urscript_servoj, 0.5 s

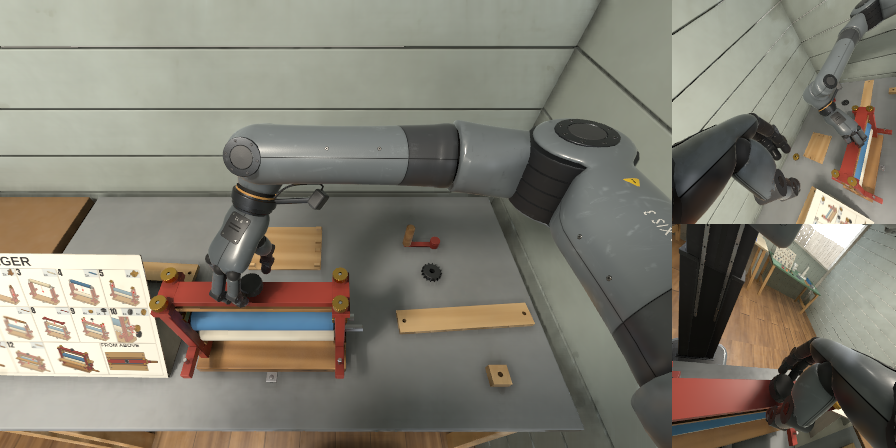R joints 81 25 -75 95 117 -70 -68, 393 138 297, 1 1 -100, -83 56 0, 49, tips 17 14 124, 26 79 125, 6 79 125, -13 40 67. L joints 87 137 -54 129 140 -72 -14, 376 349 609, 1 0 -100, -82 57 -1, 37, tips 17 -20 124, 26 -74 125, 6 -74 125, -13 -40 67. Torso joints 780. Base. Head 0 50. Camera 128 -1 770, 64 0 -77, 0 -100 0
servoj([1.4191, 0.4304, -1.3154, 1.6511, 2.0488, -1.2222, -1.1872]) # right
rq_move(126) # right
set_thumb([0.017, 0.014, 0.124]) # right
set_index([0.026, 0.079, 0.125]) # right
set_middle([0.006, 0.079, 0.125]) # right
set_ring([-0.013, 0.040, 0.067]) # right
servoj([1.5194, 2.3900, -0.9493, 2.2491, 2.4368, -1.2579, -0.2426]) # left
rq_move(156) # left
set_thumb([0.017, -0.020, 0.124]) # left
set_index([0.026, -0.074, 0.125]) # left
set_middle([0.006, -0.074, 0.125]) # left
set_ring([-0.013, -0.040, 0.067]) # left
set_torso([0.780])
set_base([0.000, 0.000, 0.0000])
set_head([-0.0018, 0.8813])

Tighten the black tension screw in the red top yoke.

servoj([1.4297, 0.3185, -1.2893, 1.5142, 2.0773, -1.4254, -1.4231]) # right
set_index([0.027, 0.080, 0.125]) # right
servoj([1.5191, 2.3906, -0.9521, 2.2468, 2.4380, -1.2577, -0.2459]) # left
set_middle([0.006, -0.074, 0.124]) # left
set_base([0.000, 0.000, 0.0001])
